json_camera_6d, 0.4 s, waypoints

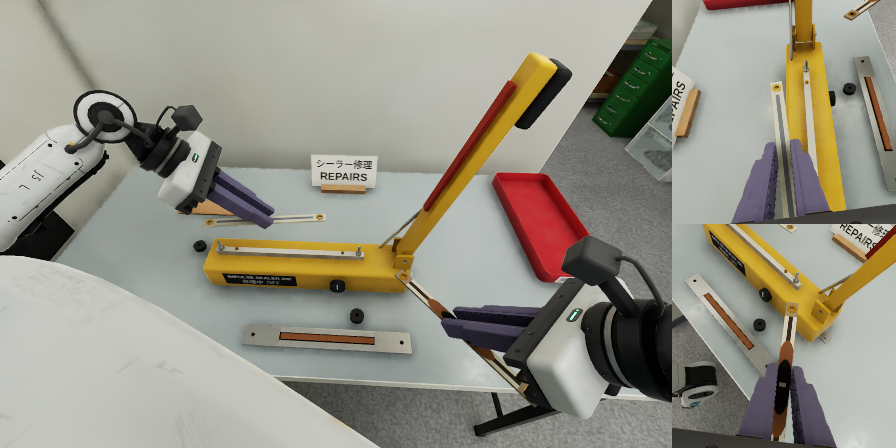R 166 132 389, -36 21 91, 78 -47 41, 16. L -131 -15 530, 64 47 61, 7 75 -66, 16. Base. Head 29 48. Camera 524, 0 -66 -75
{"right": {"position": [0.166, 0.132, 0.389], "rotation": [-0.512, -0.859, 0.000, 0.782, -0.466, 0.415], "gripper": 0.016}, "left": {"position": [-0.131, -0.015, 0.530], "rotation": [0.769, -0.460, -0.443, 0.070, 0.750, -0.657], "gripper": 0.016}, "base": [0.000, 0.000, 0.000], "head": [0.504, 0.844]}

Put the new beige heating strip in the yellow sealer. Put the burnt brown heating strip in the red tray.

{"right": {"position": [0.263, 0.123, 0.407], "rotation": [-0.313, -0.946, 0.086, 0.925, -0.283, 0.252], "gripper": 0.000}, "left": {"position": [-0.088, 0.022, 0.517], "rotation": [0.767, -0.399, -0.503, -0.047, 0.746, -0.664], "gripper": 0.000}, "base": [0.000, 0.000, 0.000], "head": [0.503, 0.844]}
